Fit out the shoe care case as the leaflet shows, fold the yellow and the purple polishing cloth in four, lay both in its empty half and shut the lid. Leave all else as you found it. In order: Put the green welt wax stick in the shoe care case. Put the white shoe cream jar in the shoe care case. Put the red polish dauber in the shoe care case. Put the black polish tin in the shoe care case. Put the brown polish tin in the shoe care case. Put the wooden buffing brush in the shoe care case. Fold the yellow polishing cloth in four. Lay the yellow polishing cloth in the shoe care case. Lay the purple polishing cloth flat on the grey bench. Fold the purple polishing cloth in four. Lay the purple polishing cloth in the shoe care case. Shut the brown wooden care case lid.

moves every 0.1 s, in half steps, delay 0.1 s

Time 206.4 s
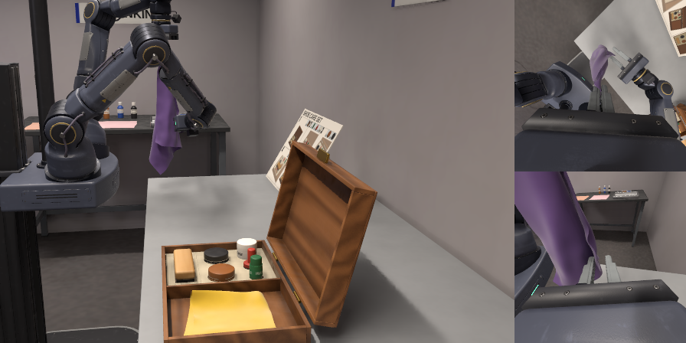C514 R435578715461535585591500542019e429505614 L420523708500600500583500445002e357481751

hold
hold
hold
hold
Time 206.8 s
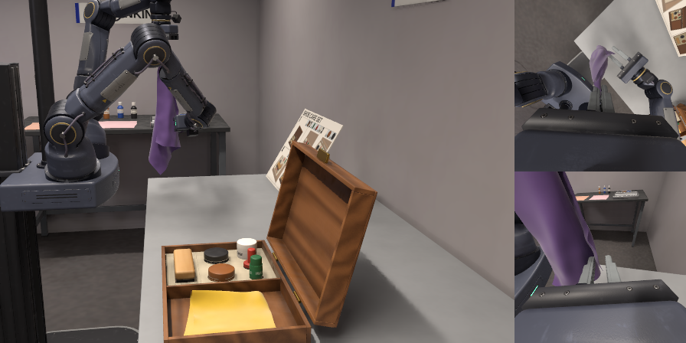C514 R435578715461535585591500542019e429506614 L420523708500600500583500445002e357481751

hold
hold
hold
R497498499500500500481
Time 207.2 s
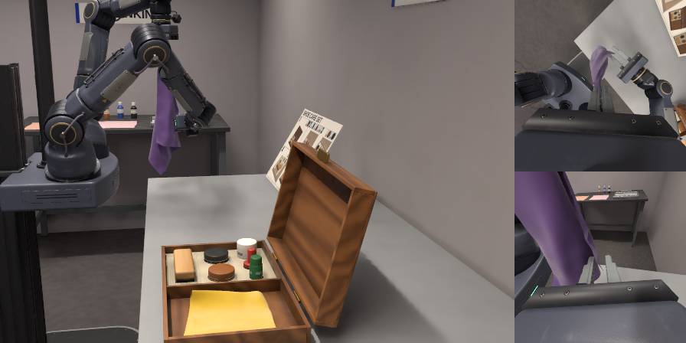C514 R435578715461535585591500542019e429506614 L420523708500600500583500445002e357481751

hold
hold
hold
hold
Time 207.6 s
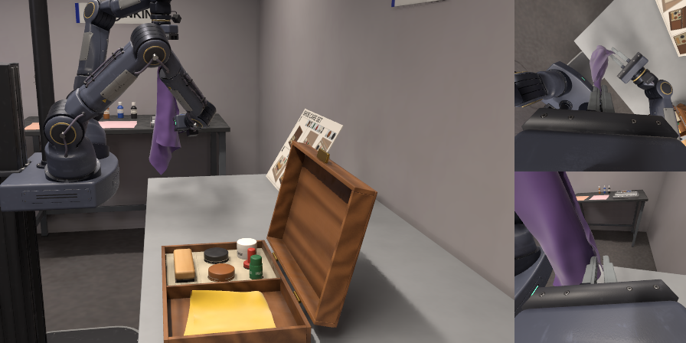C514 R435578715461535585591500542003e429505614 L420523708500600500583500445002e357481751

hold
hold
hold
hold
R497500491497500499500 L496502500500508500500
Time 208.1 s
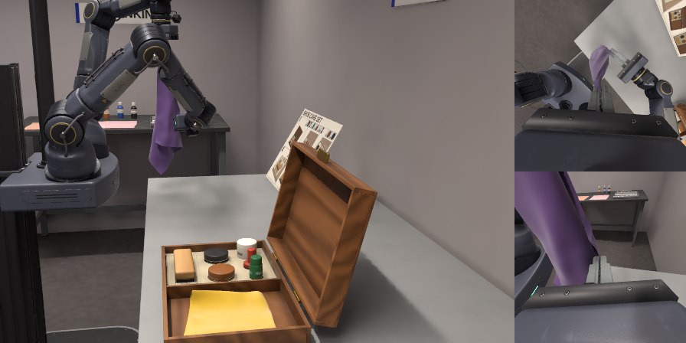C514 R435578715461535585591500542002e429505614 L420523708500600500583500445002e357481751

R493500481492502496500 L491506499500518500500
R489500466485504493500 L485510499500530500500
R485500454479504491500 L480512499500540500500
R483500442477504489500 L478516498500550500500
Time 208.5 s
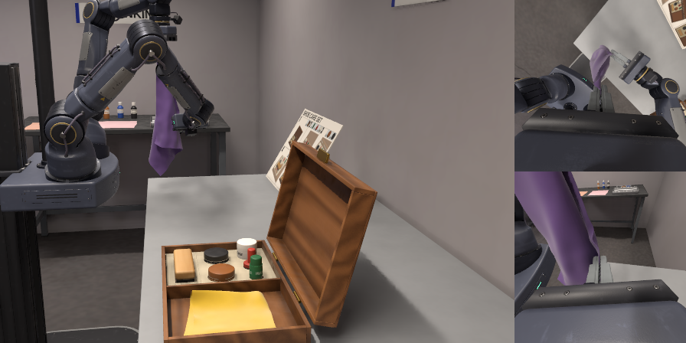C514 R434578712463540584592500540002e425502613 L419524708500600500576500435002e356481752

R482498434472504489500 L476518498500556500500
R480494430472506489500 L474520499500560500500
R479492433472506489500 L474520499499560498500
R479490431470506488500 L474522499500560500500
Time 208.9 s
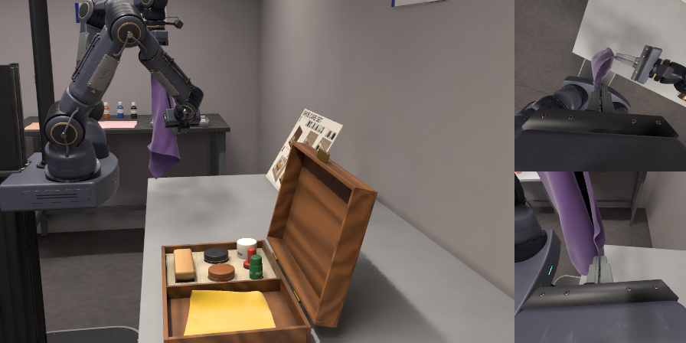C514 R431578699470557577593500537002e412491609 L415528708500600500547500412002e352480752

R478484429470506488500 L474520499500560500500
R475478428471506490500 L476520498500560500500
R473474429471506492500 L475520496500560500500
R474470431469506492500 L476520498500558500500
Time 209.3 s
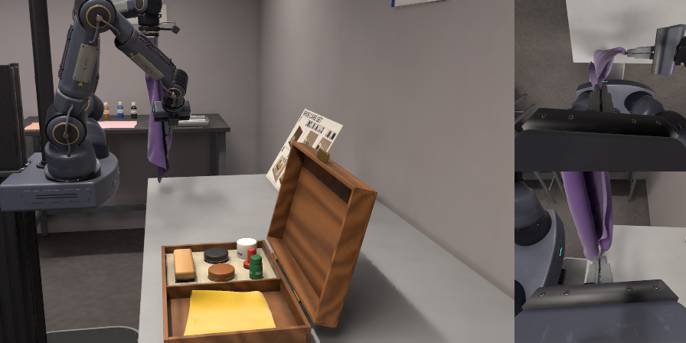C514 R426575684479573564595499532002e394483605 L410533707500600500505500400002e346480753

R472464430469506490500 L474522499500560500500
R469460435469504490500 L472520500500560500500
R468460442469504492500 L474520499500560500500
R468460448469506492500 L474520499500560500500
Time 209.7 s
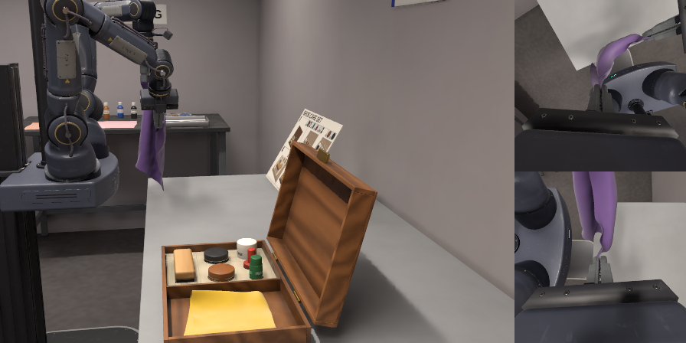C514 R421568670486587548596499528002e375480599 L405537707500600500464500407002e341481753

R467460452469506492500 L476520498500558500500
R464458456469506492500 L474520499500560500500
R463458458470506494500 L474520499498560501500
R464458462470506494500 L476520498498560501500
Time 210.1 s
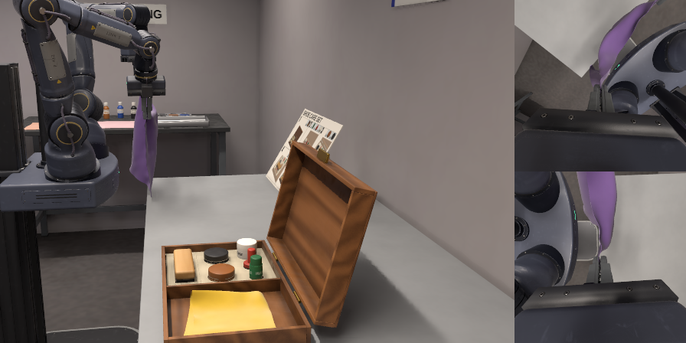C514 R415561661492595532597499525002e362482593 L401541707500600500433500426002e337481753

R466460466470506494500 L477520500500558500500
R468464471473506495500 L478518500500552500500
R470468477475504496500 L480516499500546500500
R477476483482502498500 L487512499500534500500
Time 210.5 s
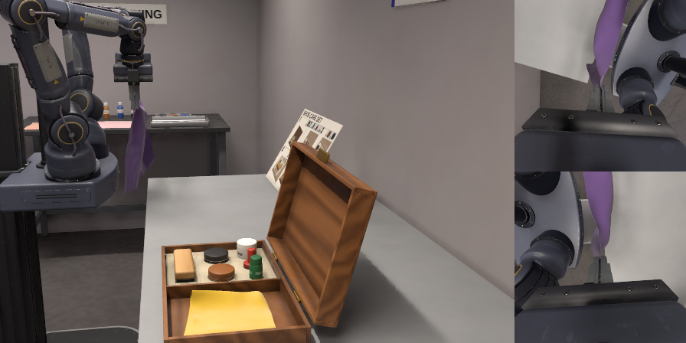C514 R408552653499600510598499520002e356484590 L395546707500600500407500464002e332482753

R486484490489502498500 L491506499500522500500
R492492495 L496502500500512500500
hold
hold
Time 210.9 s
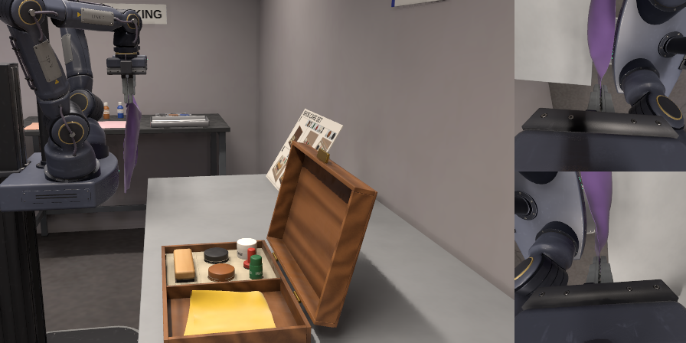C514 R404548650500600500598500518002e356484589 L393548707500600500402500482002e331482753

hold
R500498500 L498500501
hold
hold
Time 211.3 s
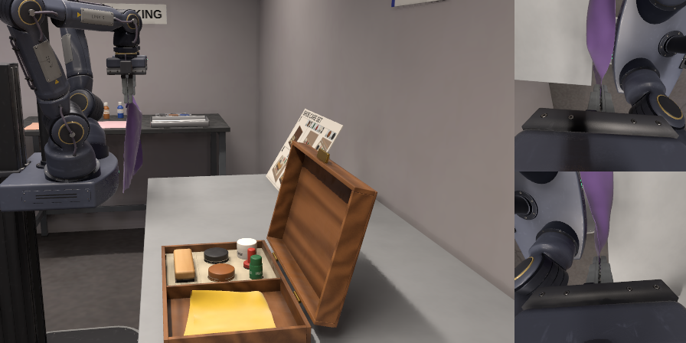C514 R404548650500600500598500518002e356484589 L393548707500600500402500482002e331482753

hold
hold
hold
hold
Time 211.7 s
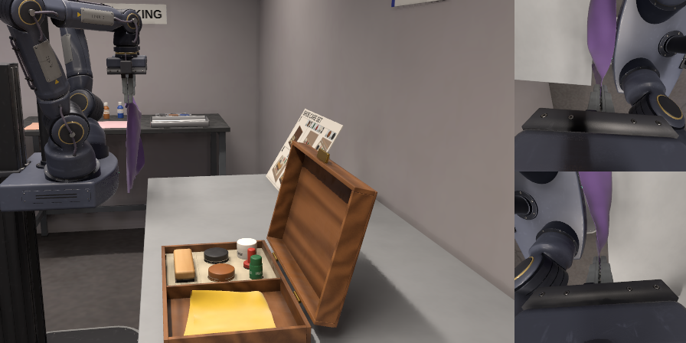C514 R404548650500600500598500518002e356484589 L393548707500600500402500482002e331482753

hold
hold
hold
hold
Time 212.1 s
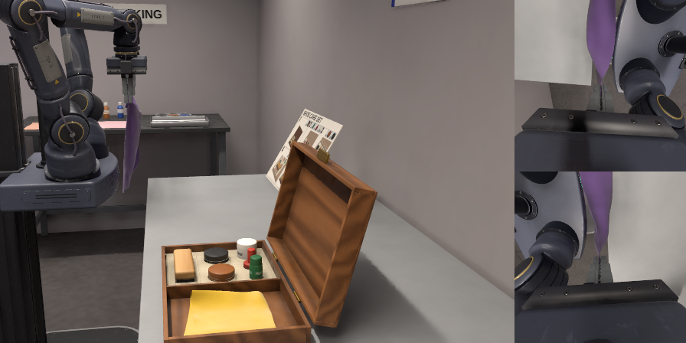C514 R404548650500600500598500518002e356484589 L393548707500600500402500482002e331482753

hold
hold
hold
hold
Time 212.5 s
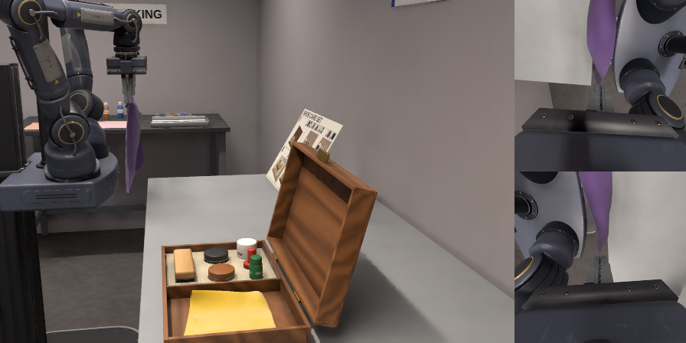C514 R404548650500600500598500518002e356484589 L393548707500600500402500482002e331482753

hold
hold
hold
hold
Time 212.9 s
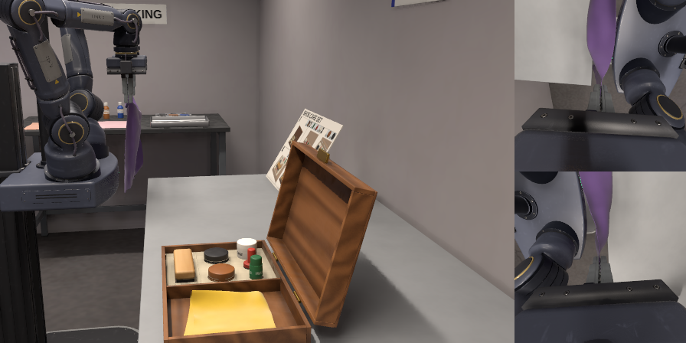C514 R404548650500600500598500518002e356484589 L393548707500600500402500482002e331482753

hold
hold
hold
hold
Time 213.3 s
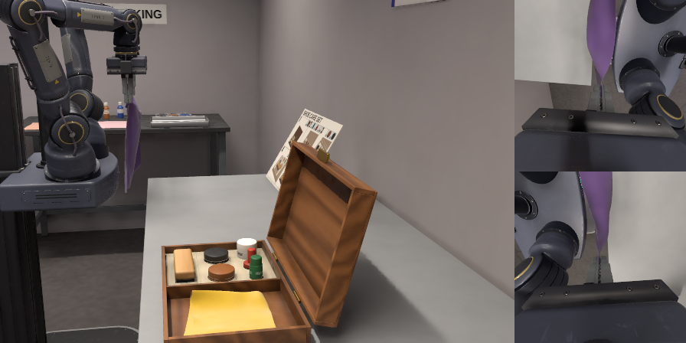C514 R404548650500600500598500518002e356484589 L393548707500600500402500482002e331482753

hold
hold
hold
hold
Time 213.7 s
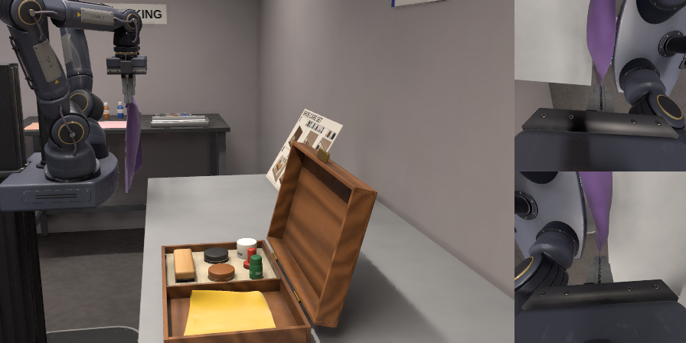C514 R404548650500600500598500518002e356484589 L393548707500600500402500482002e331482753

hold
hold
hold
R499500498 L499500503e493498494
R500500494 L500500504
